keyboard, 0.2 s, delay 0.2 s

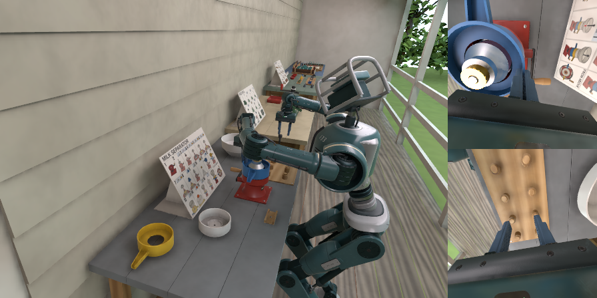R 378 576 1597, 0 100 0, -94 0 33, 44. L 128 613 1278, 1 100 -2, -86 2 52, 2. Base. Camera 1497, 2 40 92, 100 -4 0

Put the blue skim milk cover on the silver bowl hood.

L> x2
